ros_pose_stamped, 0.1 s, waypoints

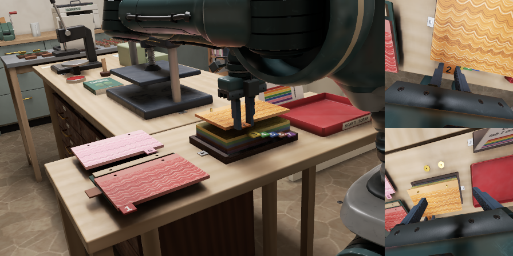R 505 -186 207, 1 -1 -100, -15 -99 0, 110. L 371 -32 95, 0 0 -100, -16 -99 0, 26. Base. Camera -252 615 423, 74 -58 -35, -64 -77 -8
right_pose: {position: {x: 0.5045, y: -0.1864, z: 0.2070}, orientation: {x: 0.997, y: -0.074, z: 0.007, w: 0.002}}
right_gripper: {position: 0.1098}
left_pose: {position: {x: 0.3710, y: -0.0319, z: 0.0952}, orientation: {x: 0.997, y: -0.081, z: -0.001, w: 0.000}}
left_gripper: {position: 0.0263}
base: {forward: 0.0000, left: 0.0000, turn_left: 0.000}

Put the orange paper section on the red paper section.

right_pose: {position: {x: 0.5047, y: -0.1863, z: 0.2064}, orientation: {x: 0.997, y: -0.070, z: 0.009, w: 0.002}}
left_pose: {position: {x: 0.3710, y: -0.0320, z: 0.1110}, orientation: {x: 0.997, y: -0.081, z: 0.002, w: 0.002}}
left_gripper: {position: 0.0003}
base: {forward: 0.0002, left: 0.0002, turn_left: -0.001}
